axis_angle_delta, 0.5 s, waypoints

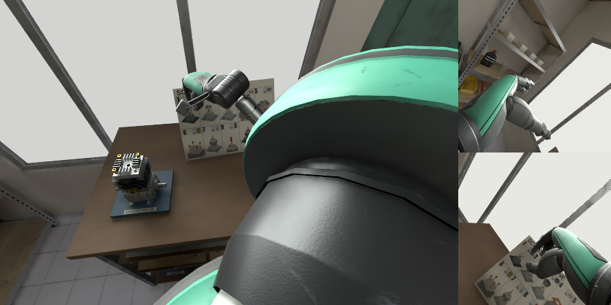R 433 -410 318, 43 -20 -88, 85 -24 47, 11, tips 15 28 124, 16 65 126, 6 43 74, -10 41 66, -22 39 59. L 402 387 520, 63 -77 -9, -78 -61 -14, 96, tips 15 12 123, 21 -106 124, 4 -106 125, -13 -107 122, -28 -104 102. Base. Head -54 48. Camera 47 -64 643, 39 -55 -74, -81 -58 0

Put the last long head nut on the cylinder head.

right position: -13.6 -14.6 -0.4; rotation: -0.52 0.38 -0.77 12.7; gripper: 1.1; thumb: 0.0 -0.1 0.0; index: 0.0 0.0 0.0; middle: 0.0 0.0 0.0; ring: 0.0 0.0 0.0; little: 0.0 0.0 0.0
left position: 0.0 0.0 0.0
base: 0.0 0.0 0.0
